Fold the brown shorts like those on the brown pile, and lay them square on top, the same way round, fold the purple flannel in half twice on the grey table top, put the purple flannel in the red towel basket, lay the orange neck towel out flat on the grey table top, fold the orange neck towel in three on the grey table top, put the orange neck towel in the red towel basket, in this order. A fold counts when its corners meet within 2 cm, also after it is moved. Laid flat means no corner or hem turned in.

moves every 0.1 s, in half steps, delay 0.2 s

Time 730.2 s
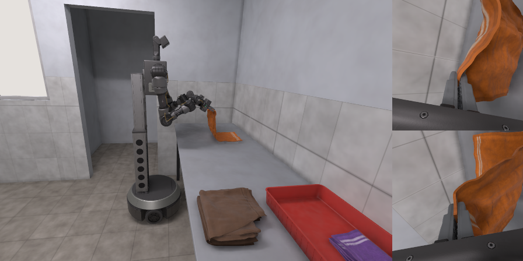C518 R546585671577547543451587493003e443598626 L537583712587548487451587493003e437595752

R447552490499500504500e423500493 L445552491
R447554490e423496493 L447552490501500504500
R445554493 L447554490
R445554493500500502500 L447554490501500504500
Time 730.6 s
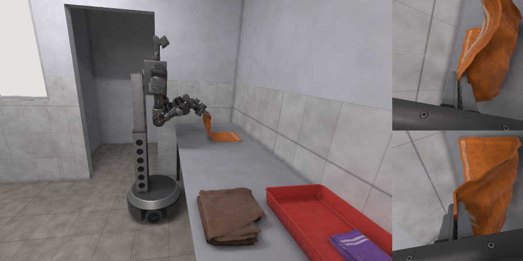C518 R536595669576549542449586493003e428599625 L526593710586550486449586492003e425598752

R447552490499500504500 L445554491
R447554490 L447552490498500502500
R447554490499500504500 L447552490498500502500
R447554492 L447552490499500504500
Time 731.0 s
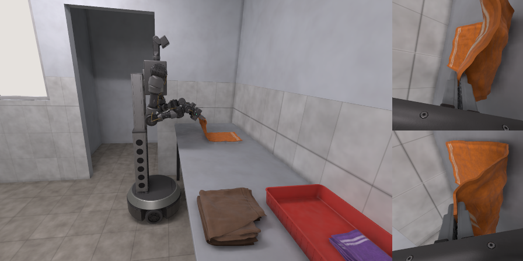C518 R525606667575550542448585492003e413597623 L516604708585551487448585492003e413599753

R449550492501500504500 L447550490
R449552492 L449550490499500504500
R451550491499500504500 L451548491
R451548491e452482495 L452548493499500504500
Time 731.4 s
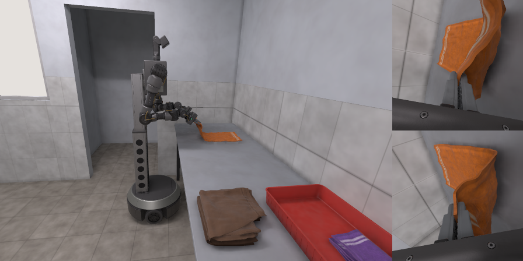C518 R515616666574552542446584492003e402594620 L505614706584553486446584492003e402598755

R453546491499500504500e456482495 L452548493
R454546493e460482494 L454544493
R456544493 L456542493500500502500
R458544492499500504500 L458542492501502504500
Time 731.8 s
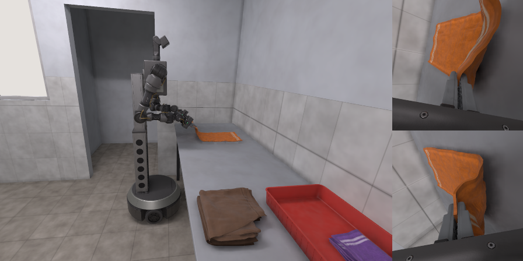C518 R506625664573553542444583492003e393591618 L496623705583554486444583491003e394597757

R458542492 L458542492
R458542494 L458542492499500504500
R458540494500500502500 L460540494
R458540494 L460540494
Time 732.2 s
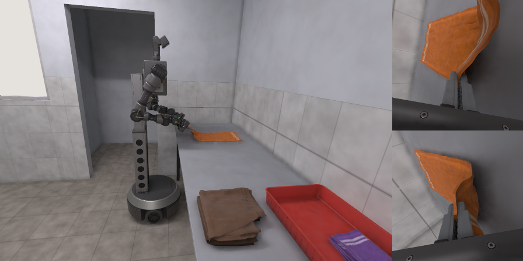C518 R498634662572555542443582492003e386588616 L488631703582556486443582492003e387595758

R460540494 L462540493500500502500
R462538495499500504500 L462536493
R466536495 L464534495
R468532494 L467532497498500502500
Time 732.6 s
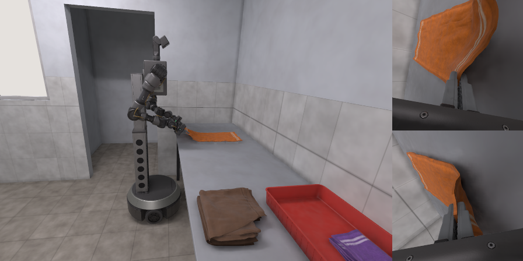C518 R490641661572555542442581492003e382585614 L480639702581557486442581491003e382594758

R470530494 L471530496
R473528495500500502500 L473528495501500504500
R475524497 L475524497
R477522497 L477522497
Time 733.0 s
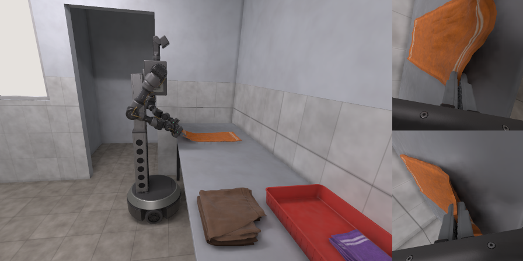C518 R484648660571557542441580491003e379583613 L474645701581557485441580491003e379593758

R479520496 L479520496
R479520498 L479520496
R479518498e493496506 L481516498
R481516498 L481516498
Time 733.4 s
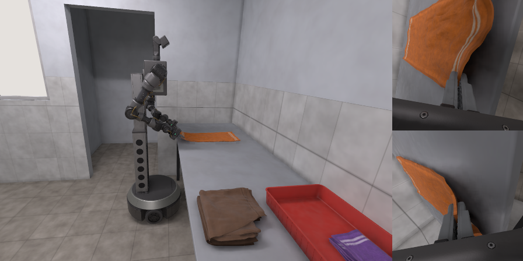C518 R479652660571557542441580492003e378582612 L470649700580558486440580491003e377592757

R485514499 L485514499
R490510500 L489510498
R494508499 L493506497
R496504499 L496504499
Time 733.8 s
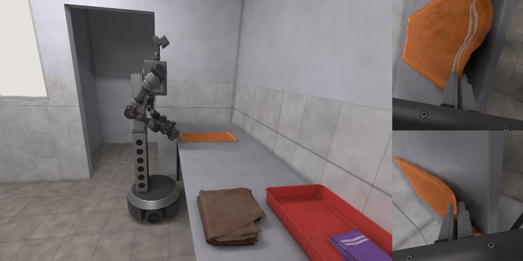C518 R476655659571557542441580492003e376581613 L466652700580558486440580491003e375592757

hold
hold
hold
R500500498 L500502500
L500504502
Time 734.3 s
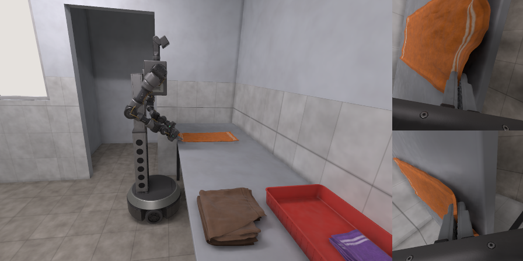C518 R475656659571557542441580492003e376581613 L466653700580558486440580491003e375592757

R501502496 L500506502
R501502494 L501508504
R500502492 L501510506
L501510506
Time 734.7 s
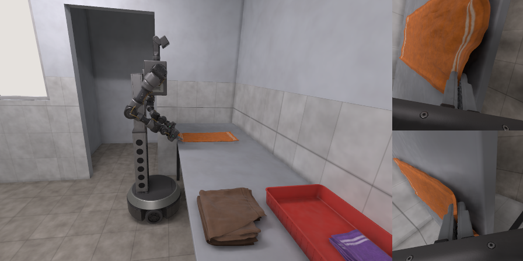C518 R475656659571557542441580492003e376581612 L466654700580558486440580491003e375592757

R499502496 L501508504
R499502496 L500506502
hold
hold
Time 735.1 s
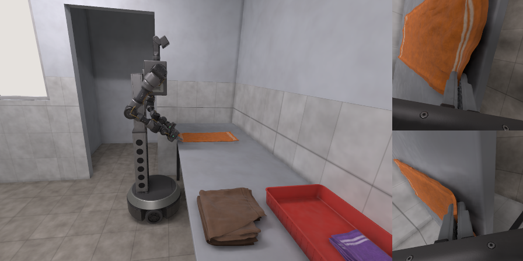C518 R475656657571557542441580492003e376581611 L466655701580558486440580491003e376592757

hold
R502496500500500500510 L502496502500500500510
R506492501500500500516 L504494501500500500516
R506492501 L506492501
R506492501500500500515 L506492501500500500523
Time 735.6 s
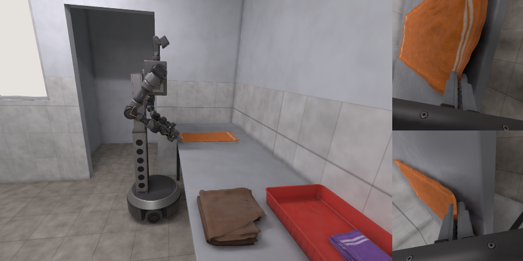C518 R475656657571557542441580492006e376581611 L466655701580558486440580491003e376592757

R506492501 L506492501
R504496501 L506492501
L504494501
hold
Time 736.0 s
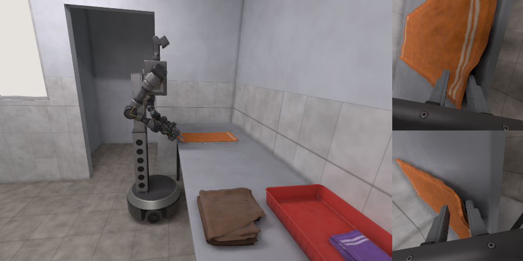C518 R477654657571557542441580492028e376581611 L467654701580558486440580491028e376592758

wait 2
R496500499 L496500499
R489500496 L490500500
R480500494 L484502499
R474500493 L478500500
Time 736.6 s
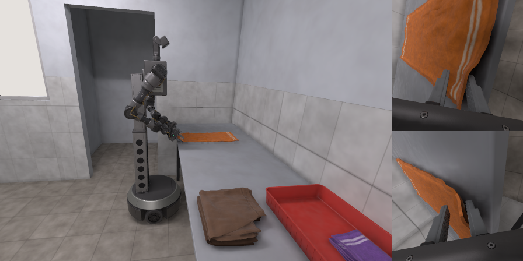C518 R477654657571557542441580492028e376581611 L467653702580558486440580491028e376592758

R470500494 L475502499
R470502494 L473500499
R472502493 L475500499
R472500491 L476500501
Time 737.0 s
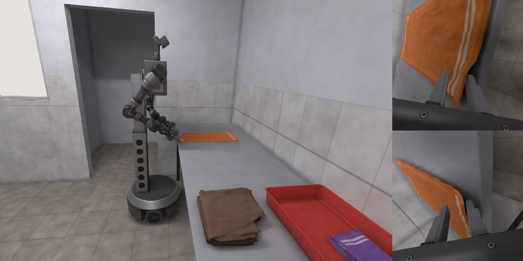C518 R472654656571557542441580492028e373579610 L464653701580558486440580491028e374591758

R472500491 L476500501
R470500492 L473500499
R472500493 L473498499
R472498493 L476500501
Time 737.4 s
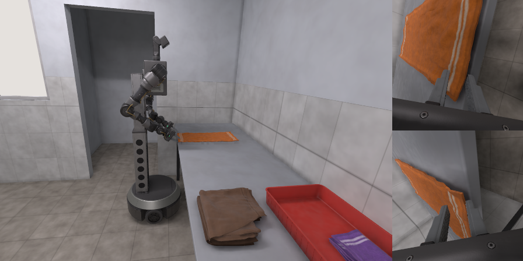C518 R467654655571557542441580492028e370576609 L459654701580558486440580491028e370589758

R478498494 L480500500
R485500495 L486500501
R491500498 L492498500
hold
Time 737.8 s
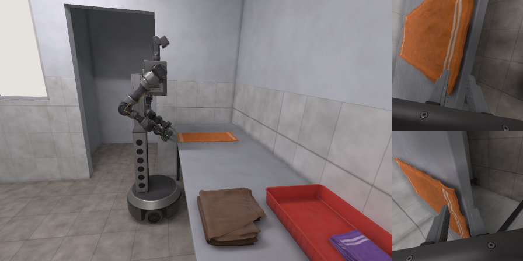C518 R462654653571557542441580492028e367574607 L454653701580558486440580491028e367588759

hold
hold
B496500500
B486500499
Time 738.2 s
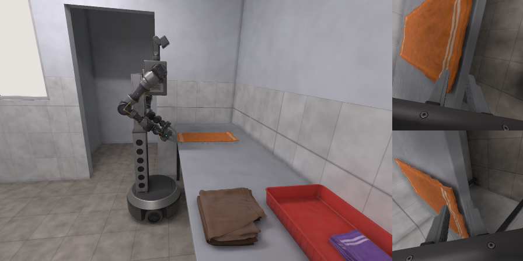C518 R460654653571557542441580492028e366573607 L453653701580558486440580491028e367588759

R498500498 B471500498
B457500497
L489498498500500498500 B447500496
B441500495
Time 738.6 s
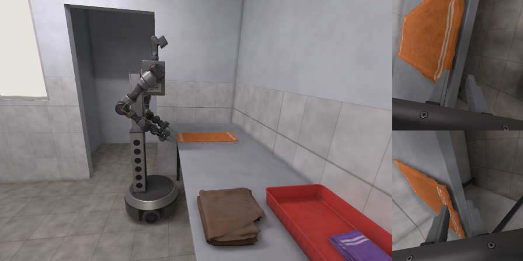C518 R454654652571557542440580492028e361573606 L446653700580559486440579492028e361588758

B441500495
B445500496
B454500496
B466500497
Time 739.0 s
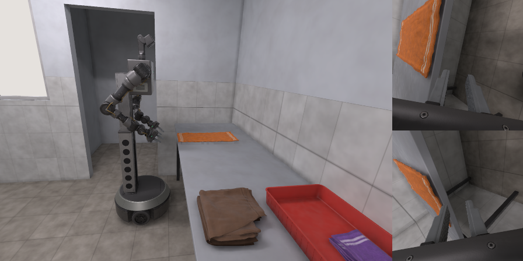C518 R428654647572556541441580493028e336573603 L421653695580558484441580492028e339588755

B481500498
hold
hold
hold
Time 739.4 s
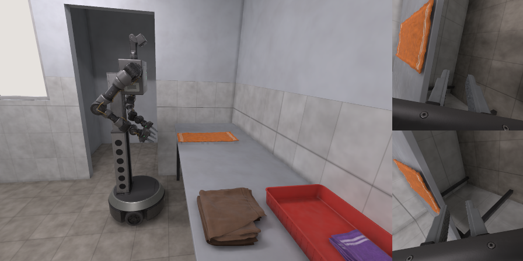C518 R415653644572556540441581493028e321573601 L408653693580558484441580493028e325588753

hold
hold
hold
hold
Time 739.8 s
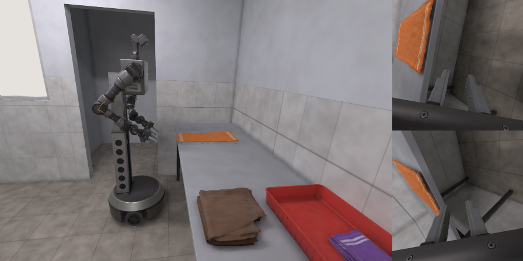C518 R416654645572557540441580493028e321573601 L410653693580558484440580493028e325588753

hold
R506496501501498504500 L505496503498502502500
R509490502503496505507 L508490509495504505507
R517480505505494513500 L516482517490506510500
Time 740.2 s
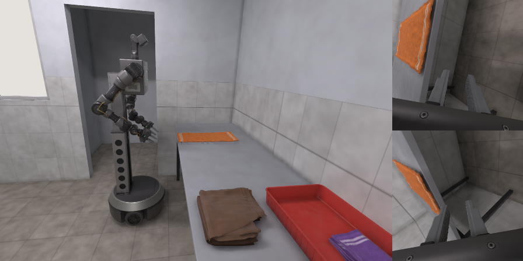C518 R416654645572557540440580493028e321573601 L410653693580558484440580493028e325588753

R528472509508490519514 L526474525487508517514
R543464512509486525500 L537466533482512522500
R550462514512484528521 L544462536478514525507
R554462516512484530500 L550462535478516525500
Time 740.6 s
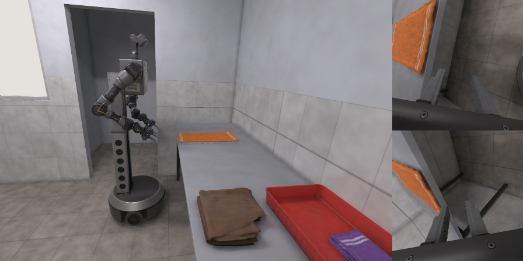C518 R420650646564562546434574493028e323574597 L413649697574563476434574490043e327587760

R554466516512484530500 L553466530478516525500
R558470517512484530500 L556470523478516525500
R562476516510484531509 L559476521478514525508
R568482513504490528500 L567484517487510525500
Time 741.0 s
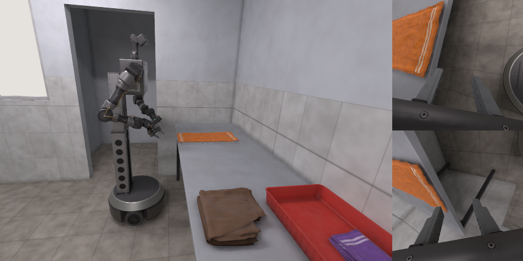C518 R430642649546568557421561491049e337583586 L422642703560569460421561487050e341584781

R574488512497494523500 L572490514495504524500
R582492514491500518500e643532502 L582492512502500522500
R589494515489502516500e648526517 L588494513506498521500
R595494517487504517500e653518528 L598494513508498519500
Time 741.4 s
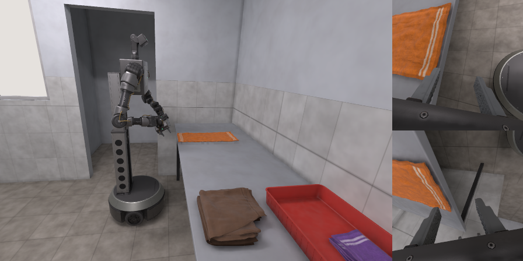C518 R444639652530574560413547486058e365592576 L435639706547574452413547487058e363580793

R602494518485504517500e660508535 L602494512508496521500
R606494519485504517500e669490529 L606494511508496521500
R606494519487502517500e677468515 L609496513510496520500
R606496517485502515500e675450509 L606496511510498520500
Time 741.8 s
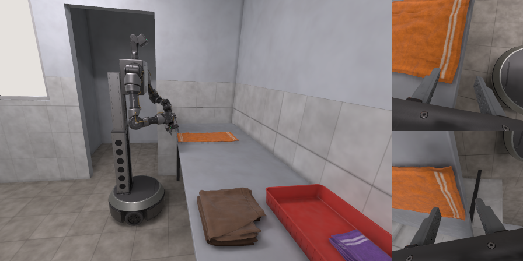C518 R462638655523582552408536485058e394596581 L454638709538582457408536487058e387579792

R603496516485504515500e653448528 L602496510510498520500
R599496517485504515500 L598496509510496520500
R593496518487504515500 L593498508510496518500
R584496520487504515500 L585498507510496518500
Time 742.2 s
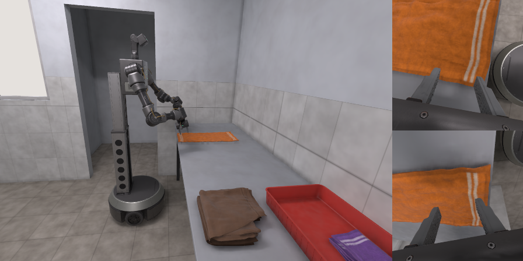C518 R483638658515589543404524484058e426588585 L475638711527589463404524487058e411574783

R575500517485504515500 L579500506512496518500
R566504515478504513500 L568504505516496519500
R559512510474502511500 L560512504522496518500
R551528508469502508500 L550528504528498517500
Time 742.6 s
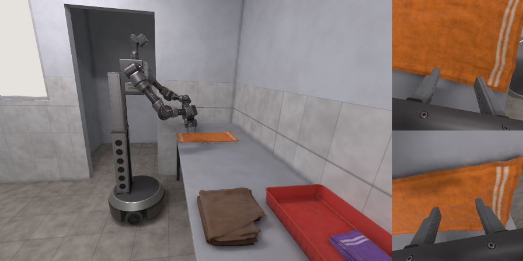C518 R499638662507594534402512485058e446578597 L492637712516594470402513486058e430567772

R545540509467502507500 L544540505531498514500
R532542506470502504500 L533542503527498513500
R523534503476502503500 L527536503522498510500
R515532501480502502500 L521530502518498507500
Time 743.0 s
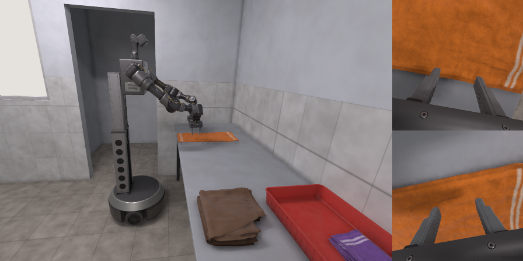C518 R509643664501599514401504484058e459566613 L501643713506599487401504486058e445558753

R513524504484502501500 L523520502515498501500e518468396
R508520500488500500500 L511518504513500502500e507480431
L497516505507500505500e502492469
hold
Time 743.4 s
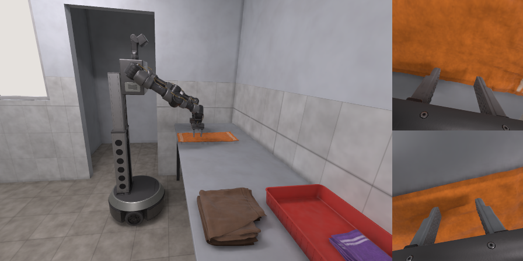C518 R512649665500600502401500485058e463557627 L506648713502600498401502485058e452549730

hold
L500500500
hold
hold
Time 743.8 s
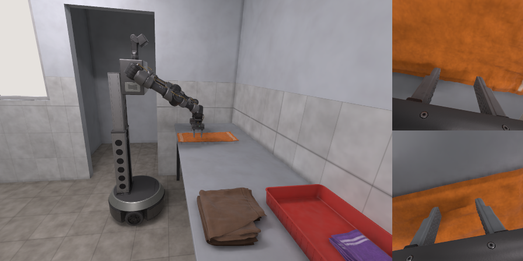C518 R512650665500600500401500485058e463555631 L505650714500600500401500486058e452548726

hold
R500504502 L500504502
R500516500e501512504 L500516500e500516500
R500528500e500528502 L498530500e500530500
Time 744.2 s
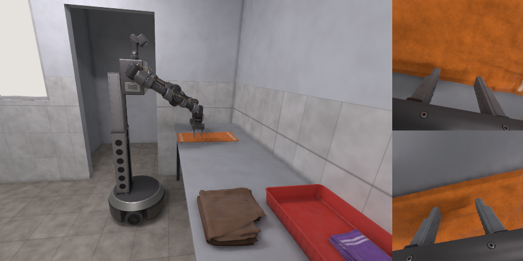C518 R512650665500600500401500485058e463556631 L505650714500600500401500485058e452548726

R500534498e500538498 L500534500e500536498
R500526500e500528500 L502524500e500526500
R500512500e500512500
Re500502502
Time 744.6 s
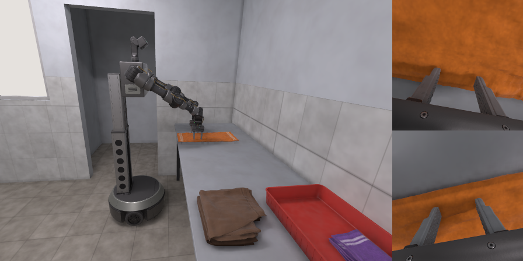C518 R512655665500600500401500485058e463560631 L505655714500600500401500485058e452553726

hold
hold
hold
R502504498 L504504499
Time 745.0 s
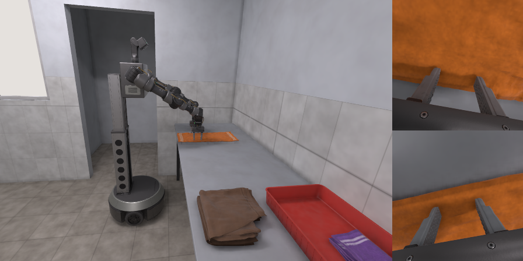C518 R512656665500600500401500485058e464561631 L505656714500600500401500485058e452554726

R503506495 L506506499
R503506495e499500504 L506508499
R504506497e496504501 L504510499502500500500
R502508498498502500500e494508501 L502510500e491518506
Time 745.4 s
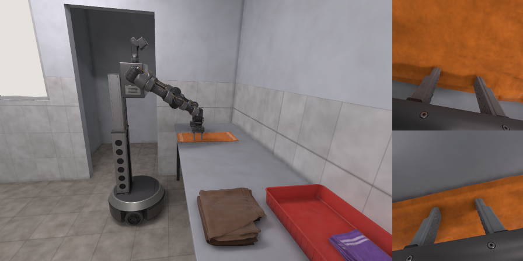C518 R513657664500600500401500485058e464561631 L506656713500600500401500485058e452555727

R500510498 L500510498e491518508
R500510500 L500510500e491518508
R500508502e496508499 L500510500e491516504
R500506500e495508497 Le495510503
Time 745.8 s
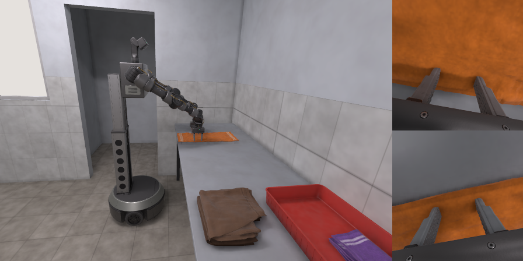C518 R513658664499600499401499486058e463562632 L506658713500600501401500485058e450558728

Re497506496
L500506500
hold
hold
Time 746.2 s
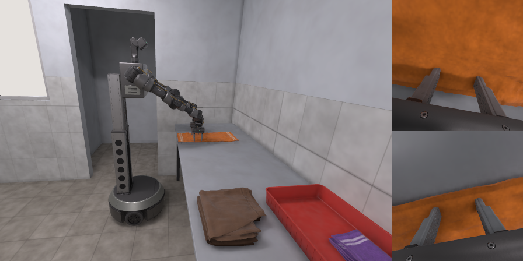C518 R513659664500600499401500486058e462563632 L506659713500600501401500485058e449559728

R500506500500500500494 L500504500500500500494
hold
hold
L500506500
hold
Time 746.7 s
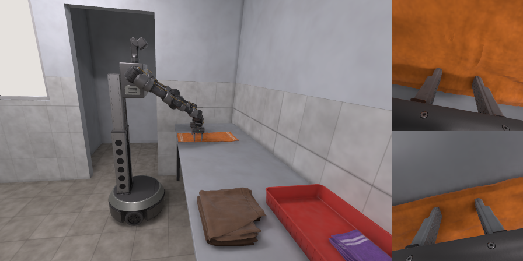C518 R513659664500600499401500486052e462563632 L506659713500600501401500485052e449560728

hold
hold
R498506500500500500493 L500504500500500502494
hold
hold
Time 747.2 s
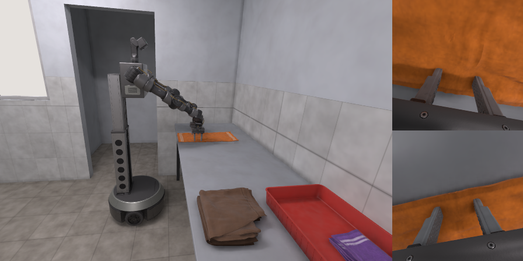C518 R513659664500600499401500486052e462563632 L506659713500600501401500485052e449560728

L498506500
hold
hold
R500506498500500502494 L498506500500500500494
hold
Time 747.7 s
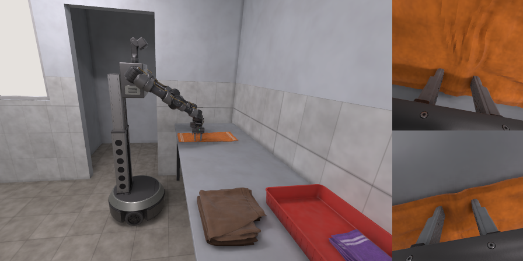C518 R513659664500600499401500486046e462563631 L506659713500600501401500485046e449559728

hold
hold
R500504498500500500494 L498504500500500500494
hold
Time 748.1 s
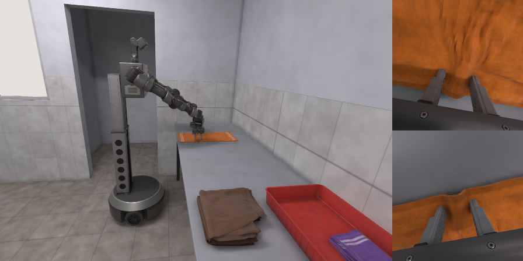C518 R513659664500600500401500486040e463562632 L506659713500600501401500485040e449559728

hold
hold
R498506498500500500494 L498506500498500502494
hold
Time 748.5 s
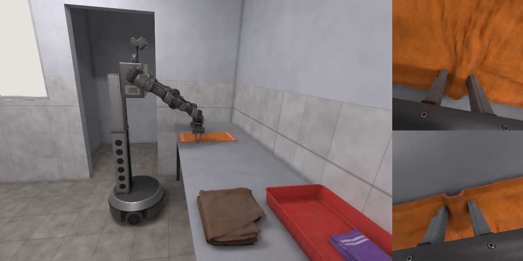C518 R513659664500600500401500486034e462563632 L506659713500600501401500485034e449559728

hold
hold
hold
R498506500500500500494 L498504500500500500494
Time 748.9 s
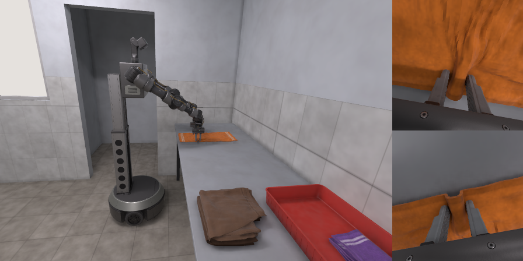C518 R513659664500600500401500485028e462563631 L506659713500600500401500485029e449559728

hold
hold
L498506500
R500506500500500502494 L498506500500500500494
